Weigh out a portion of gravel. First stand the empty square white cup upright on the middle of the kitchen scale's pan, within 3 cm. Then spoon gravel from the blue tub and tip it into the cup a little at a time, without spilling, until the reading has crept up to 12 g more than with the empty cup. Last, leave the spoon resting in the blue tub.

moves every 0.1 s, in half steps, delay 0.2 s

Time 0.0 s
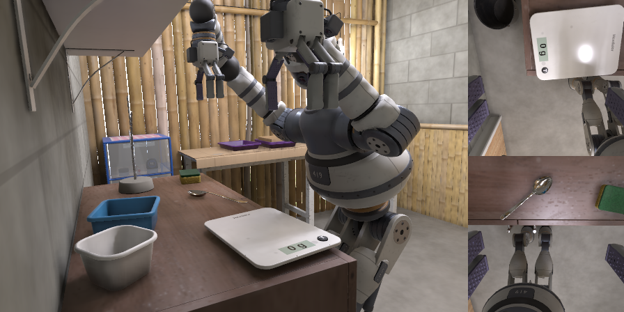C509 R481494467500600500460500592120e495467526 L522502368500600500460500592120e539466429

hold
L501502498
L501512493503502497500
L503526484507506495500e504498477
L503544474512510492500e507498461
L506560468515516492500e511496449
L502578463518522491500e513500435
L498588465519526493500e518502426
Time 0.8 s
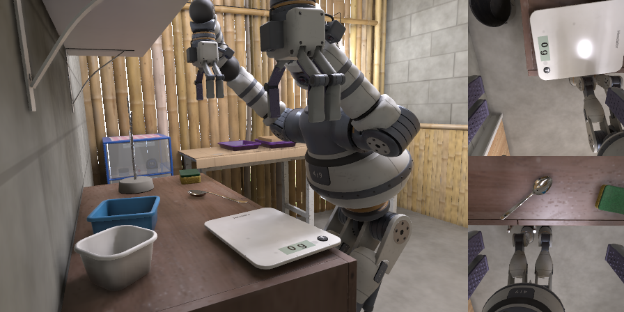C509 R481494467500600500460500592120e495467526 L523509364504600506464496593120e540466422

L491594467518532497500e523506420
L483596470519536505500e530512415
L471594473517540514500e535516412
L457586477515542523500e542520410
L444570479510542532500e549522413
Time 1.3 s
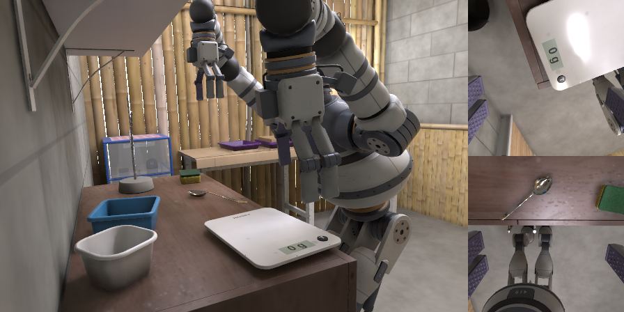C509 R481494467500600500460500592120e495467526 L520534355510597522494478597120e546469401

L436552480505536541500e553526419
L430530478501532545500e556528427
L428510474497524550500e557528433
L430490468494518550500e556528443
L439478464493512549500e554528451
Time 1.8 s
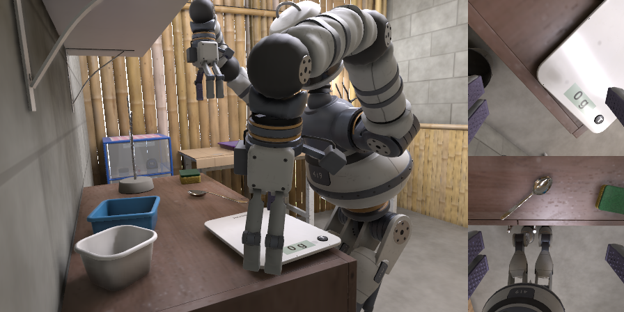C509 R481494467500600500460500592120e495467526 L504546349485595527532478592120e559476381

L450470463491506545500e550524459
L463468463492502538500e543520468
L475472468494500529500e532518477
L484480479495500519500e522510487
L492492491
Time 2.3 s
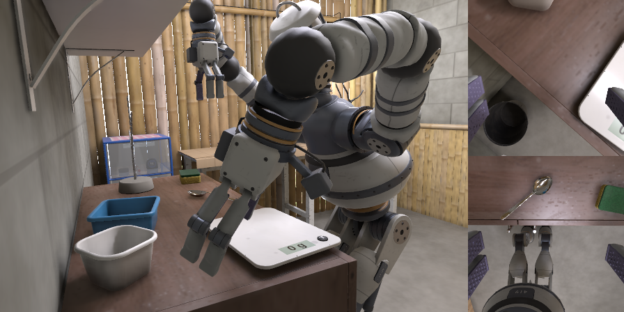C509 R481494467500600500460500592120e495467526 L493539341456586523542497591120e569483371

hold
L500500500
L500500500502498501500
hold
L499500502
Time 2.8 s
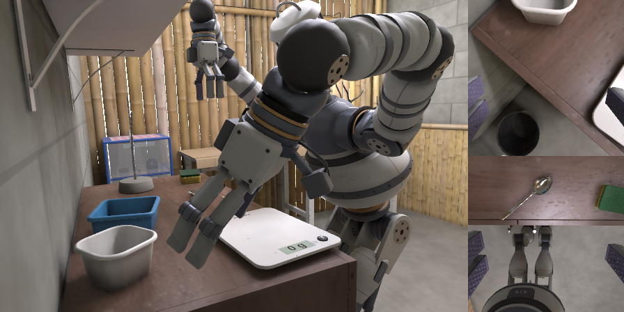C509 R481494467500600500460500592120e495467526 L492538339452585522542500591120e570483370

L491502505500500503500
L478504510502500507500
L459508518505500512500
L443510525508500515500
L429512532510500519500
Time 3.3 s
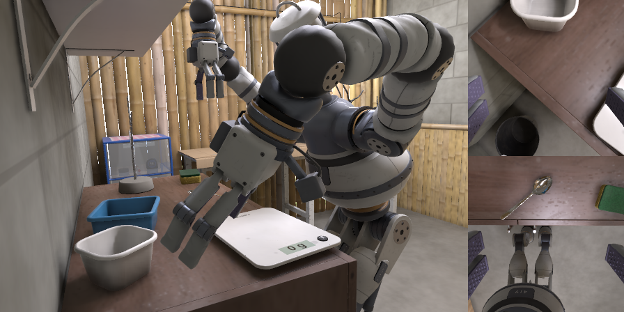C509 R481494467500600500460500592120e495467526 L487539341448582524542500591120e569484370

L422512537510500522500
L418514538511500525500
L418514538511500525500
L424516535509498523500
L429516532507498519500
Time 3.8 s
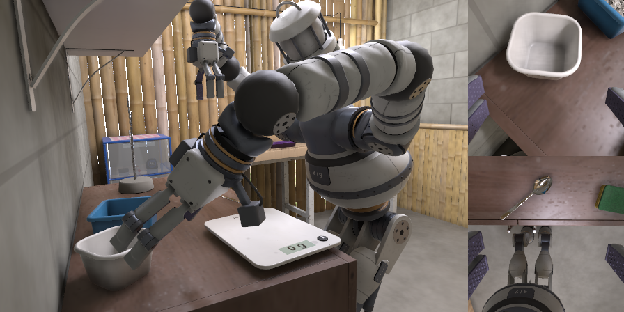C509 R481494467500600500460500592120e495467526 L466543351434568531542499591120e561492370

L438520527506498515500
L448522524505500509500
L460524519
L469522515
L479518509
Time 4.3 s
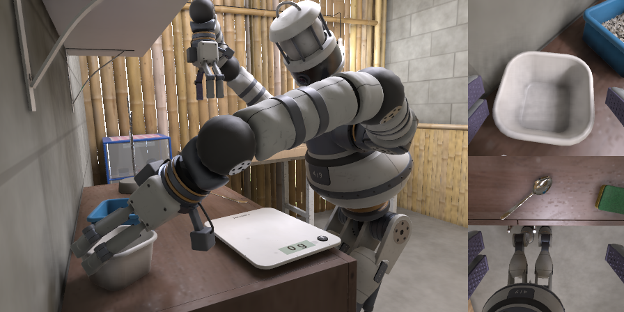C509 R481494467500600500460500592120e495467526 L454548357428561534542499591120e552500372

L488510505
hold
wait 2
L500500500500500500477
hold
hold
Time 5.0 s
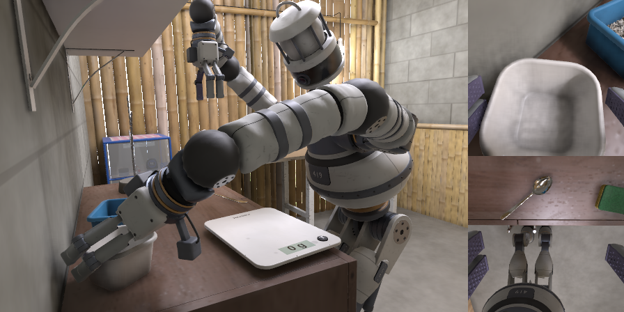C509 R481494467500600500460500592120e495467526 L451550358428561534542499591120e549503373

hold
hold
hold
hold
hold
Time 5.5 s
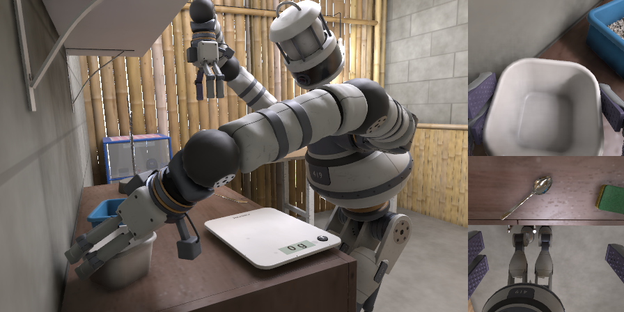C509 R481494467500600500460500592120e495467526 L451550358428561534542499591099e549502373

L500494500
L501486498
L506470500
L513460500
L528458508
L541462516
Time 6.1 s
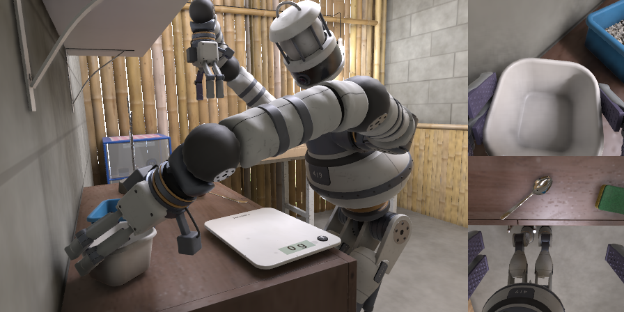C509 R481494467500600500460500592120e495467526 L451546358428561534542499591099e551499373

L559470529
L575482542500500500500
L587490549
L591496553
L584500552e598498480
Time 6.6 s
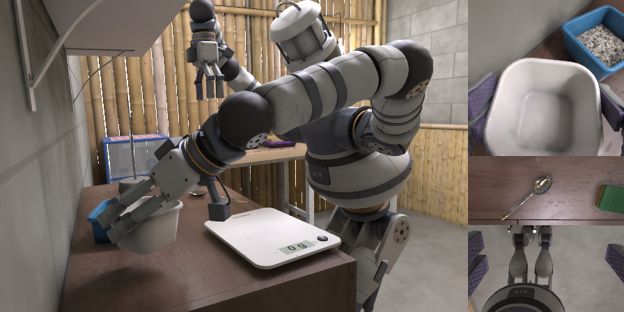C509 R481494467500600500460500592120e495467526 L467539366427560532541500591099e571486369

L572502548500504497500e594544466
L568500544e593578461
L578498544e595592468
L585498548e593596479
L584504547e584594490
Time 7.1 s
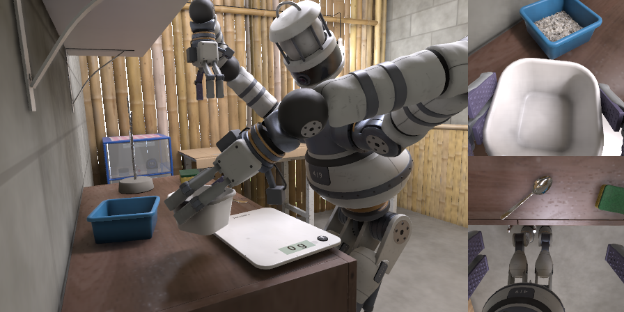C509 R481494467500600500460500592120e495467526 L487538379428561533542500591099e596496362

L575512542e569584498
L560518535
L545520525
L528518516
L516516509
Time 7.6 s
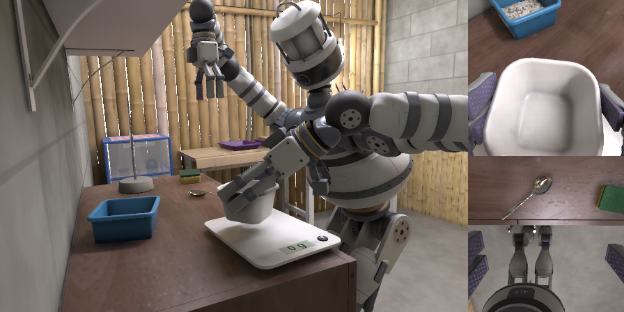C509 R481494467500600500460500592120e495467526 L504541388427560533541501591099e612515361

hold
L503504500
hold
hold
hold
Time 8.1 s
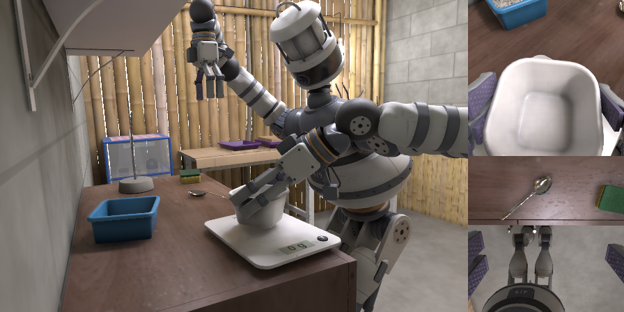C509 R481494467500600500460500592120e495467526 L506543390428561533542500591099e614518362

L500506500
L500512500
L500516500
L500514500
hold
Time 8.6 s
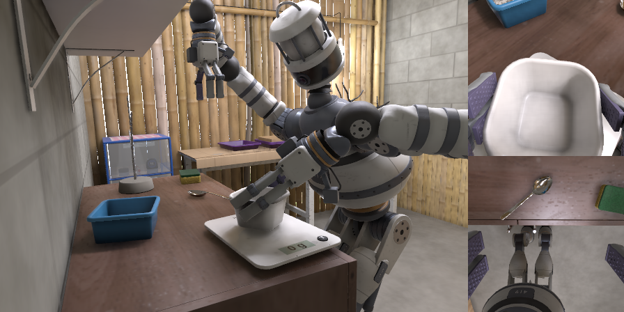C509 R481494467500600500460500592120e495467526 L506545390428561534542500591099e614518362

hold
hold
L500500500499500502521
hold
hold
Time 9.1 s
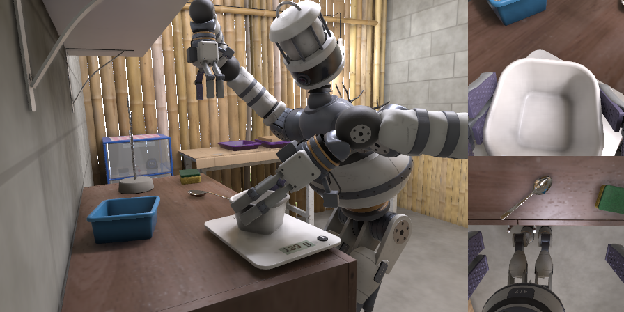C509 R481494467500600500460500592120e495467526 L506546390428561533542500591099e614519362

hold
hold
hold
hold
hold
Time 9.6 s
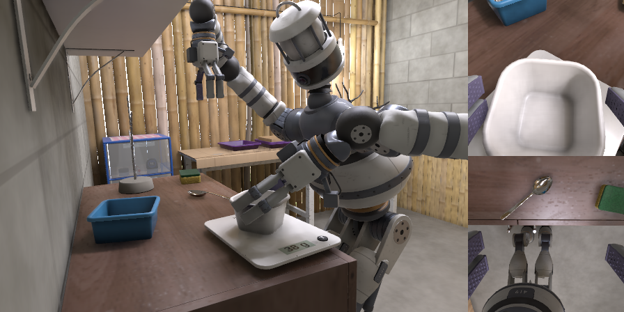C509 R481494467500600500460500592120e495467526 L506546390428561533542501591120e615519362

R495498503497502500500 L501492498
R489498507494504498500 L504480498
R480494515490506497500 L508460499
R473494519485510496500 L510446501500500497500
R465492526483512496500 L506444515498500493500
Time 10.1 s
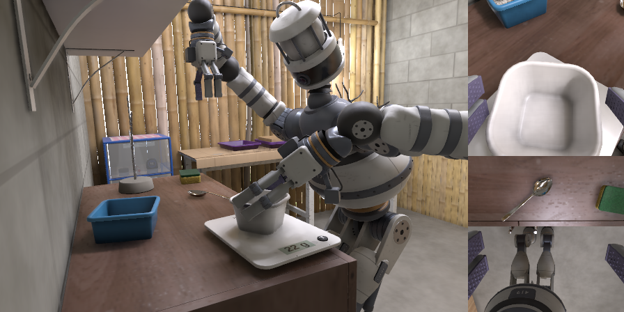C509 R479494468501600496462504592120e494467528 L507541389428560533542501591120e615519362

R461492530481514495500 L499448533495502488500
R459492533480516493500 L487464559491504482500e442438488
R460494535480514493500 L477480577490504478500e417442487
R463494532483514496500 L470496592489504475500e396438493
R467494527484512497500 L466500597488504474500e386426506
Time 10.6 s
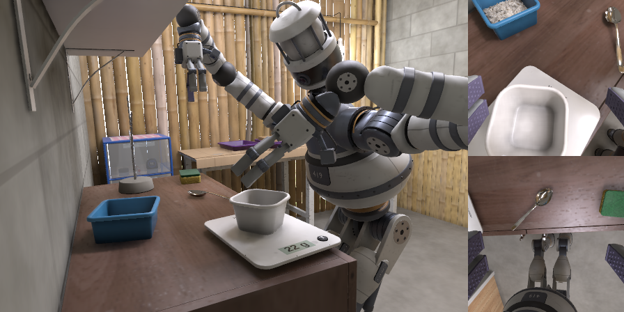C509 R468492477505597477475523594120e491472540 L505531402438572530543500590120e604507360

R478496520488510498500 L467504598487506476500e384422520
R484498516491506498500 L467508598487506476500
L469514596488504474500
L467516595488504474500
L470518592487504476500
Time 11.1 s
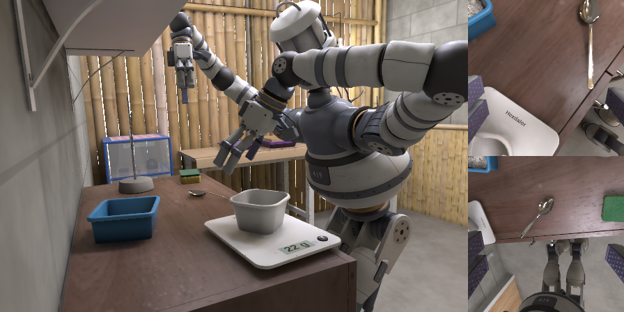C509 R464491481505595469482531593120e490474546 L497533427458588522547500588120e574488367

L471520588488504477500e397466576
L473520579490504481500
L477520564492504485500
L484514544493502489500
L490508528497502495500
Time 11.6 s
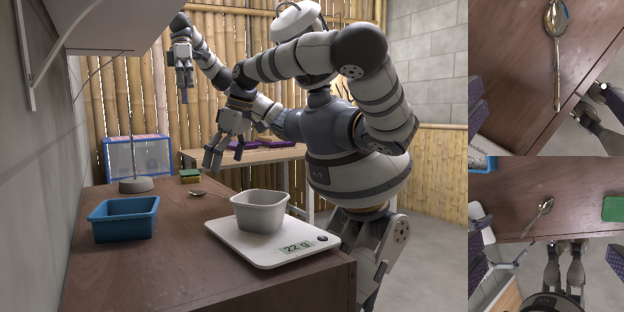C509 R464491480505595470481531593120e490474546 L490538447476596514550500587120e549479386

L494504510500502497500
hold
L498500499
hold
hold
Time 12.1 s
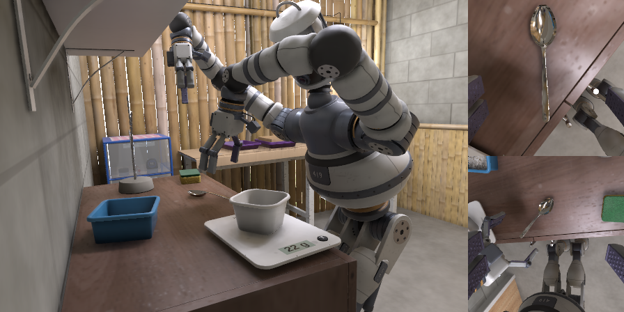C509 R464491481505595470481531593120e490474546 L489539450478597513550500586120e545478390

L498510499500500500460
L498522499500500500460
L497538500500500500460
L494548500e488520495
L496554499499502502460e485524496
L497552500500502503460e488522495
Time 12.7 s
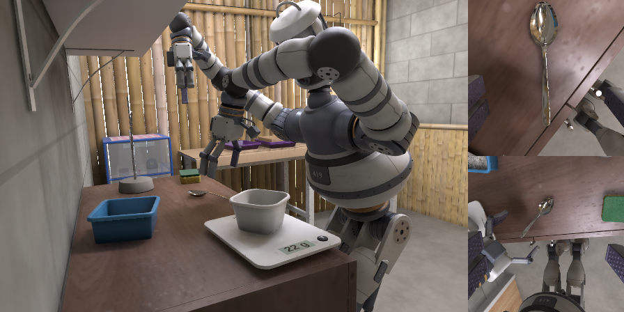C509 R464491481505595470481531593120e490474546 L488545449478597513550500586090e543481390

L497540500500500503460e491514498
L500532500500500500460e493512499
L500520500500500500460e496508499
L500514500500500500463
hold
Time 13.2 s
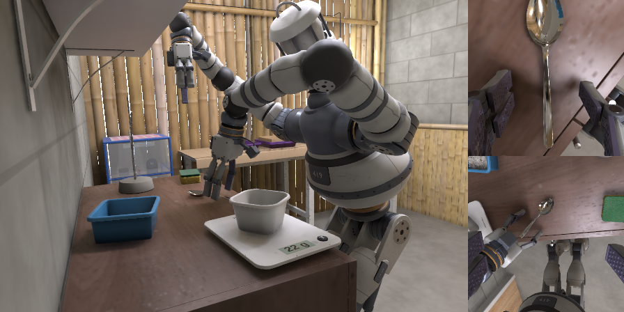C509 R464491481505595470481531593120e490474546 L488555450478597513551500586039e541485390

L500502500
hold
hold
L500502500500500500474
hold
hold
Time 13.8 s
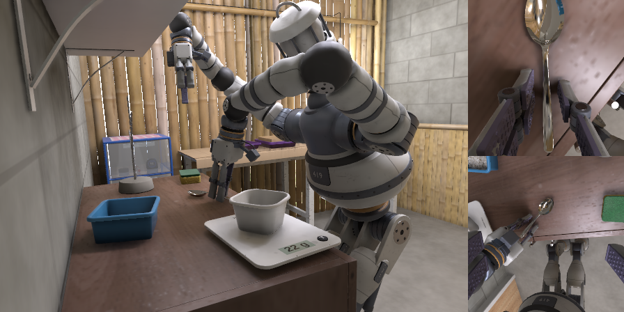C509 R464491480505595470481531593120e490474546 L488556449477597513551501586008e541485390

hold
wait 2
L500492500
L500484500
L498468496
L496458489
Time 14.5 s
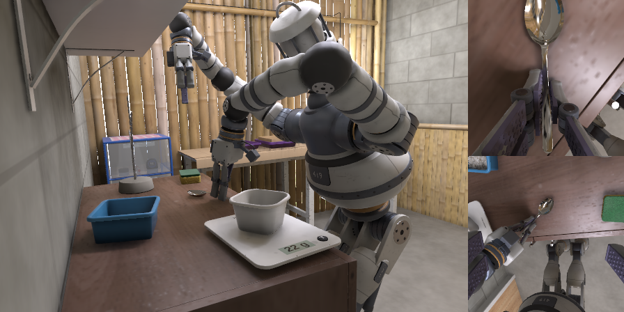C509 R464491480505595470481531593120e490474546 L488555450477597513551500586007e541484390

L489450473498504499500
L483452455496506499500
L473456433491508498500
L466460416486510498500e510504485
L464466407481512497500
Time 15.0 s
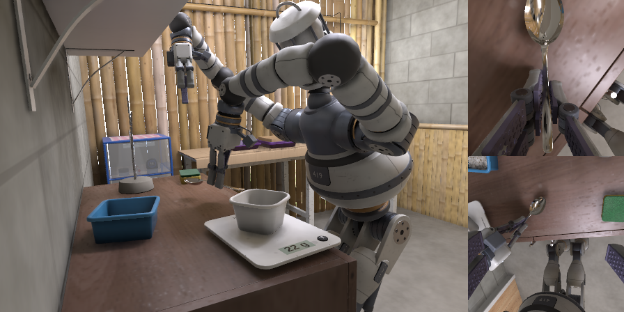C509 R464491480505595470481531593120e490474546 L485543441479597511554502584007e545482387

L462470405476514498500
L461470404466514497500
L459466406460514498500
L461468407452512498500
L460468411448514500500e479488537
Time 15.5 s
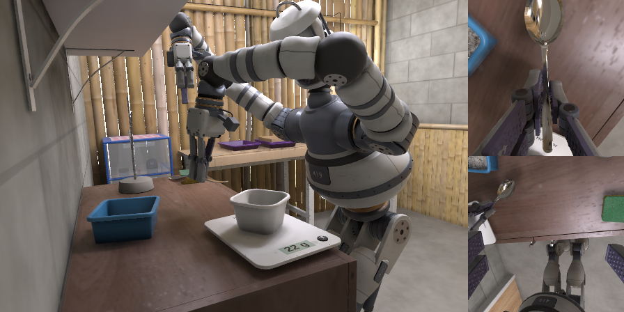C509 R464491480505595470481531593120e490474546 L475535417482598492564518575007e544481389

L460472420442514501500
L464474425440512499500
L466476432438512503500
L468480442439512504500
R500500500 L473486451441512505500
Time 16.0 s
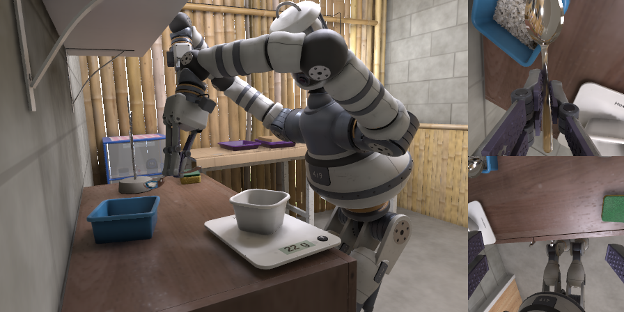C509 R464491481505595470481531593120e490474546 L467528398481587454571544554007e539478399

L478492461448510503500e485502524
L483496473461508503500
L487498484475504502500
hold
L498500499
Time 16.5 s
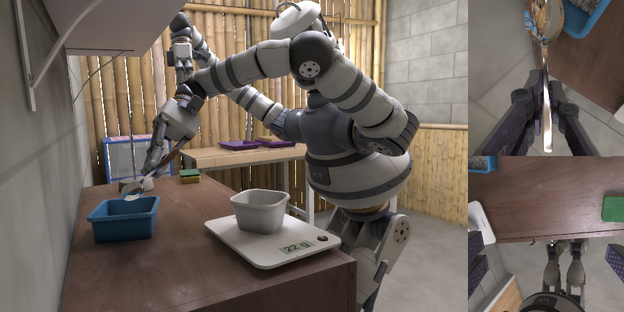C509 R464491480505595470481531593120e490474546 L461526387474559424573564524007e536478404

hold
hold
hold
L500508500501500498500
L500520500501498496500
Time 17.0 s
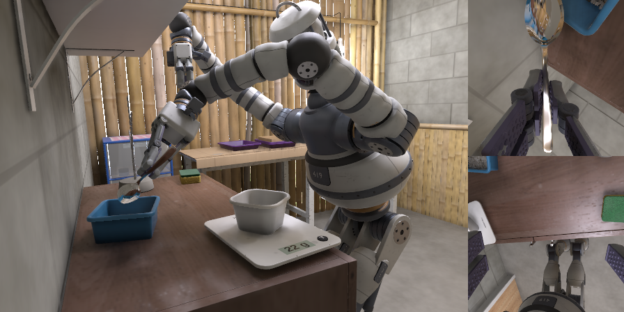C509 R464491481505595470481531593120e490474546 L461526387474558423573564523007e536478405

L502536501504494493500
L502546501505492491500
L500544506506490490500
L497536510509488489500
L494526516513486490500
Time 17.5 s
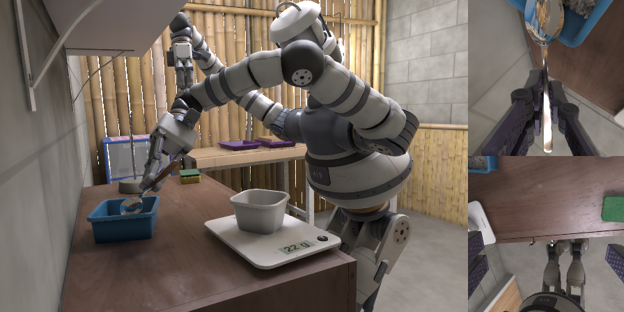C509 R464491481505595470481531593120e490474546 L461534388482562424576558529007e532482406

L495522519515484492500
L492516522514486493500
L492512525512490495500
L491508526508494496500
L492502528504496498500
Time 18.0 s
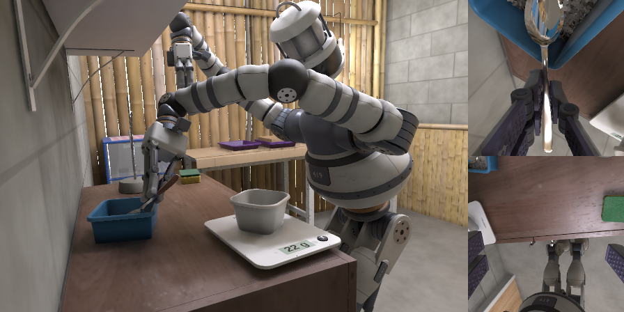C509 R464491481505595470481531593120e490474546 L459539393496572431575548546008e526490413

L491500529503496497500
L492500528504498498500
L493502523507496501500
L497504516513494503500
L502506507519490505500
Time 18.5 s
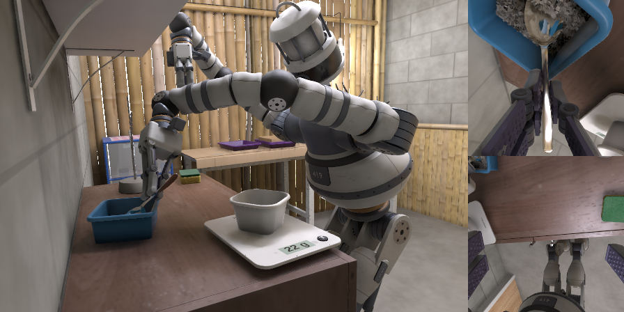C509 R464491481505595470481531593120e490474546 L457540400499575434573545551008e523493420

L506506500526486509500
L508506494531484510500e509498458
L508504491533486510500
L507504488533488510500
L507502488535488511500
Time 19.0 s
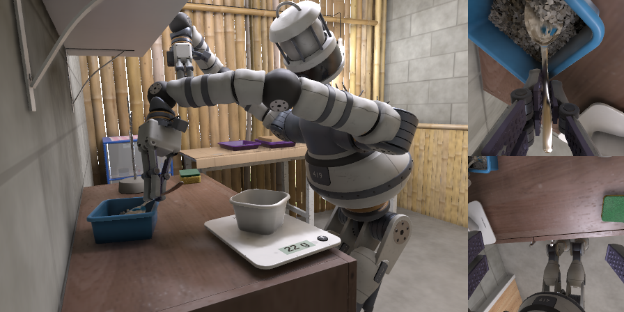C509 R464491481505595470481531593120e490474546 L459541399500589454563536569008e525493413

L507502488536488510500
L507502488536488510500
L506504490535488511500
L506502490535490511500
L506498490534494513500
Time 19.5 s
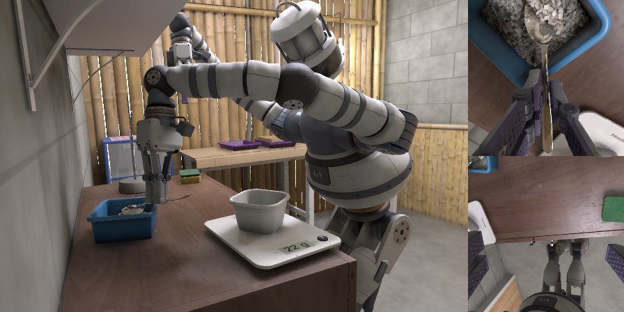C509 R464491481505595470481531593120e490474546 L461542396494598483553518583008e530492400

L506496490533496517500
L505494491530496520500e545512434
L506492492530498520500
L505494494526498516500
L503496497517500511500
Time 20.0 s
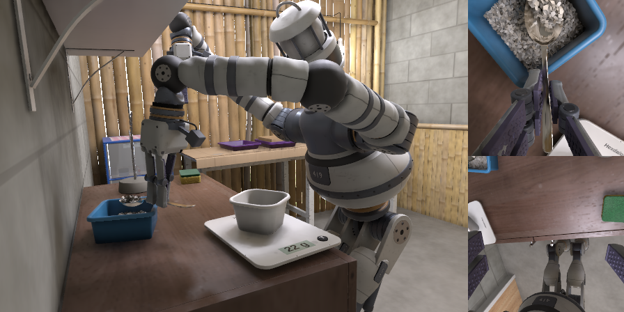C509 R464491480505595470481531593120e490474546 L462541394479597510549502587008e540494384

L500496500509500505500
L500498500
hold
hold
hold
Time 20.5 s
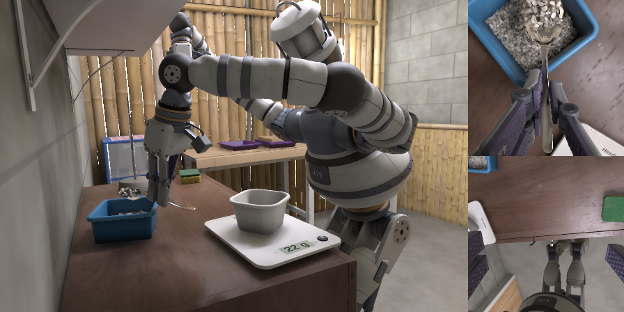C509 R464491480505595470481531593120e490474546 L462540394476596516548498587008e543495381

hold
L502494501499498502500
L506488502499494502500
L513476506500490500500
L522468508503486500500
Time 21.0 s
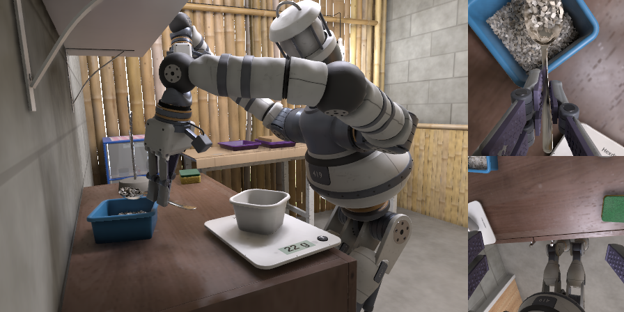C509 R464491481505595470481531593120e490474546 L463539394475596514547499588007e544494380

L538464511502482501500
L552466510500478500500
L568472510501476498500
L579482509501476498500e564484468
L587492508501478498500e571492466
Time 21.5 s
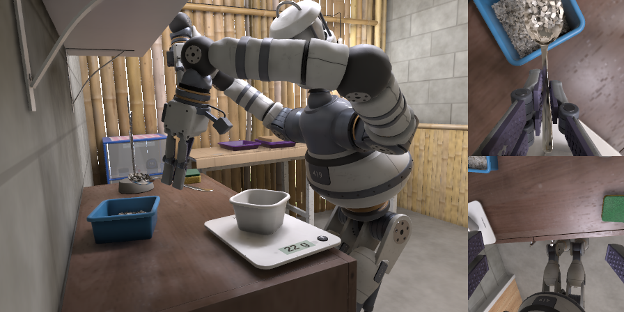C509 R464491481505595470481531593120e490474546 L473531396472595510531499595007e554488375

L591496506503478497500e572498467
L597498506503478497500e575502469
L598500504501480496500e570514470
L597506500501482496500e566526472
L595506499500484497500e566536472
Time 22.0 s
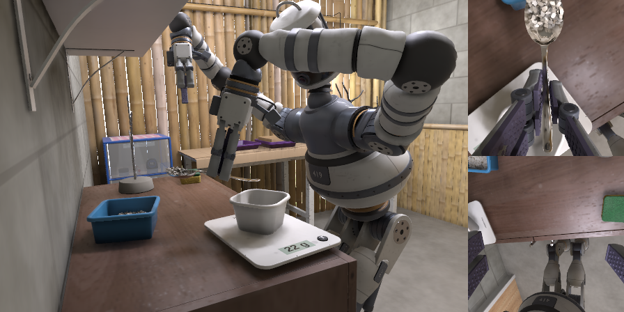C509 R464491481505595470481531593120e490474546 L499530398470595504511499599007e573488367

L596510497500488497500e567538476
L596510495501490496500e569538480
L592510494504492495500e565542484
L586508491504494493500e560542488
L572506492508496491500
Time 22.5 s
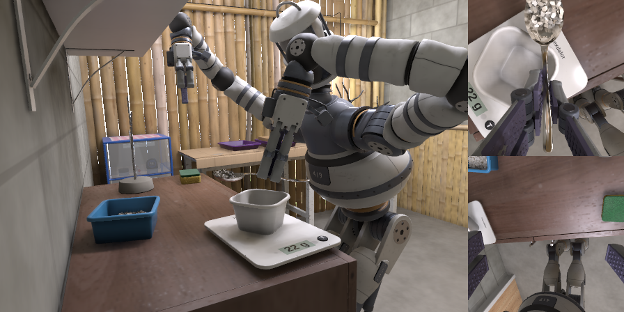C509 R464491481505595470481531593120e490474546 L522533397470595502500498600007e591498361

L558504494512496489500
L539502494519498487500
L525500492523500488500
L509498492529502488500
L502498494531500492500
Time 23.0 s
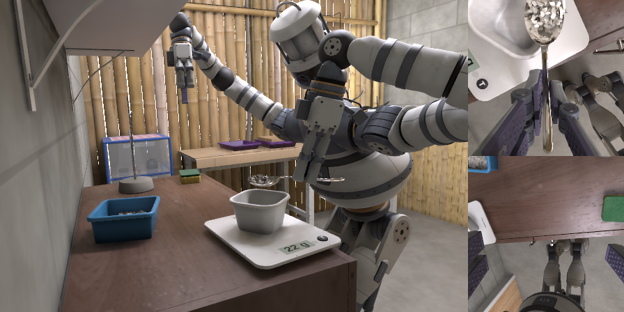C509 R464491481505595470481531593120e490474546 L534533395479596516498483599008e601505360

L500500494528500492500
L500500494522500495500
L498500496515500497500
L500498497508498499500
L500500500
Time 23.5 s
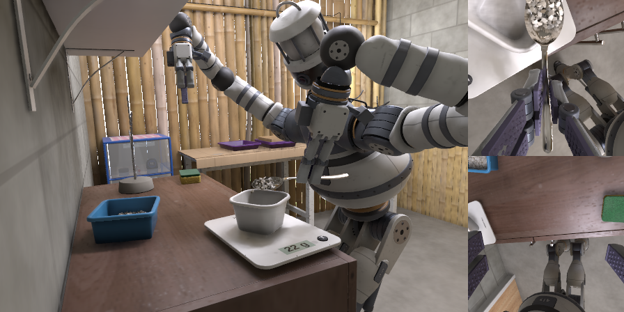C509 R464491481505595470481531593120e490474546 L534533394484592535497465593008e603507360

hold
hold
hold
hold
hold
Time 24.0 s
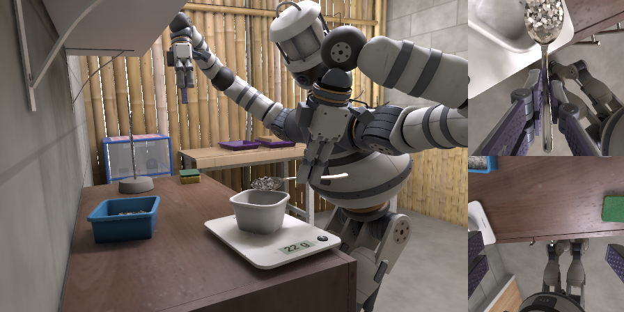C509 R464491481505595470481531593120e490474546 L534533394484592536496463593008e603507360

L500498500501500498500
hold
L500500500
hold
hold
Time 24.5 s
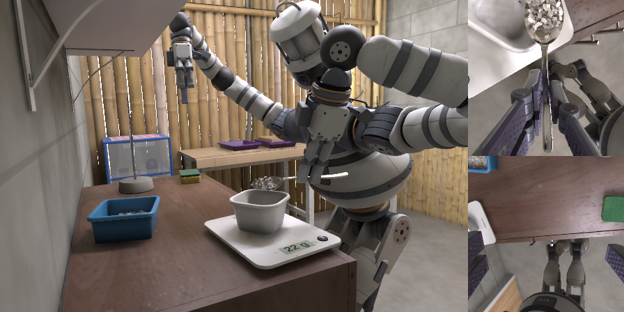C509 R464491481505595470481531593120e490474546 L534533394485592536496463593008e603507360

hold
L499492492532502493500
L496486486552502488500
L498498496511500499500
L503512513453500513500
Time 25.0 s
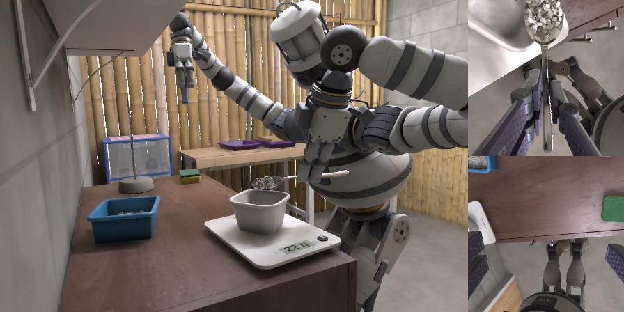C509 R464491480505595470481531593120e490474546 L533532392489583555494444583008e602508360

L504510517446500515500
hold
hold
hold
hold
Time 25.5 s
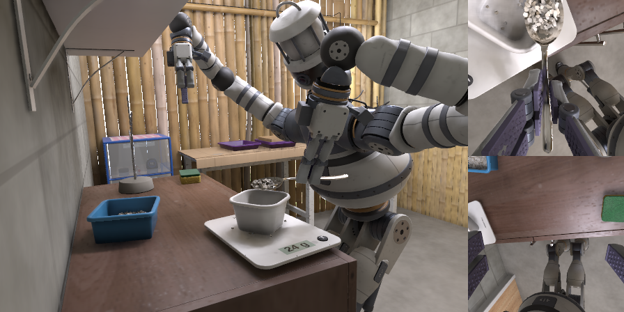C509 R464491480505595470481531593120e490474546 L534533394483593532497468595008e603507360

hold
hold
L500496497517500496500
L498490493536500491500
L496486483563500485500
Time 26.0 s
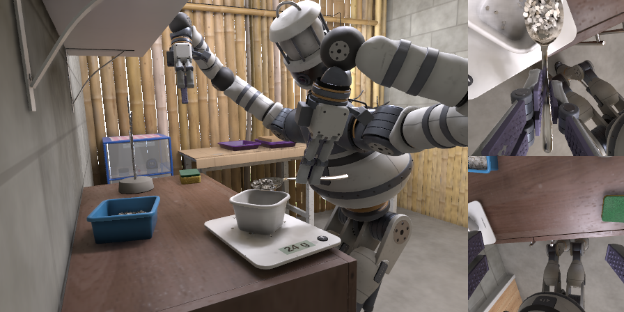C509 R464491481505595470481531593120e490474546 L534533394484592535497464593008e603507360

L495484478569500483500
L498496493519500495500
L503510513457498511500
L505510519446498515500
L502502507475500508500
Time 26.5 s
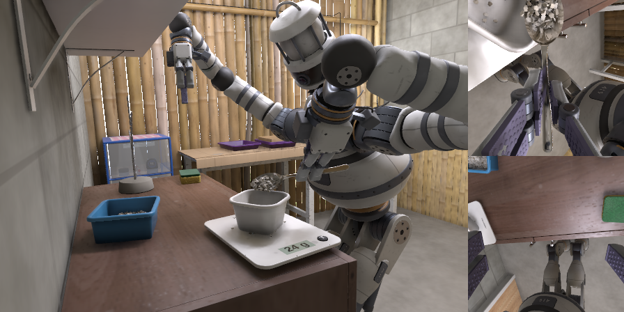C509 R464491481505595470481531593120e490474546 L533532393487586549495450586008e602508360

hold
hold
hold
hold
hold
